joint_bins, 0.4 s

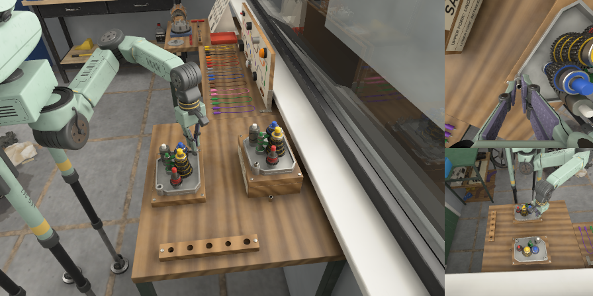R joints -71 107 80 126 70 88 4, 599 34 84, 0 0 -100, -87 -50 0, 9. Torso joints 618. Base. Camera 602 -745 708, 9 76 -65, 99 -15 -3

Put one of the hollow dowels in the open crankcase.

128 127 131 129 131 126 127 12 128 128 128 128
